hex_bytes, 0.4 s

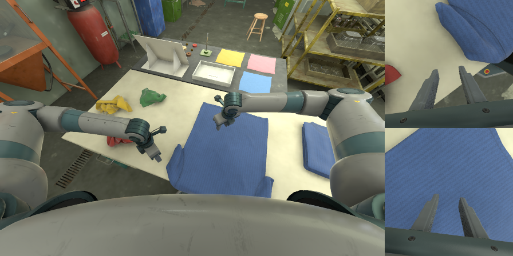R 176 642 410, 4 98 19, 90 -12 43, 44. L -190 657 232, 3 100 -2, 63 -3 -78, 44. Base. Head 0 58. Camera 1558, 0 85 53, 100 0 0

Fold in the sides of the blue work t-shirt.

A8A7FF87877E829B0AA888408A68317DC81562EA81800800800800800
